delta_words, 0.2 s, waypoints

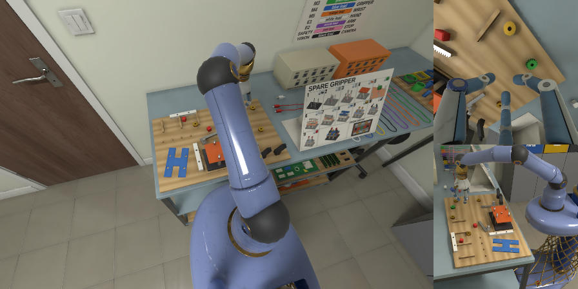R 104 622 631, 0 100 -2, 86 1 51, 34, tips 0 -29 145, 20 12 145, -19 11 145. Base. Head -15 57. Camera 728, 0 84 54, 100 0 0

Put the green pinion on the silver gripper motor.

R right 16 down 22 away 42 tipaway 1 ccw 3 open 3t500502501i504502502m496502502
